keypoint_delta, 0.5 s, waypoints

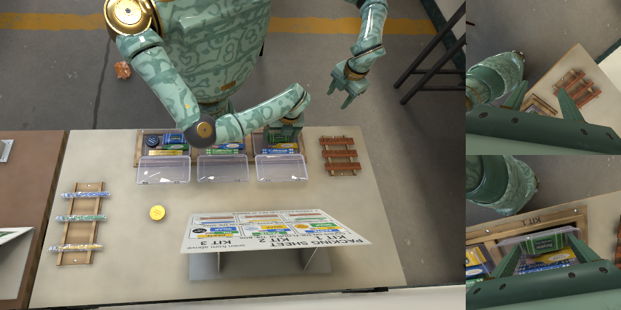R 217 852 509, 0 100 1, 100 0 6, 92. L 402 751 603, 0 100 -1, 54 0 -84, 60. Base. Camera 883, 5 89 45, 100 -6 0

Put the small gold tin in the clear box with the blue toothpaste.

R445476494549499506449500500 L499500500501500499502501499 B500500501
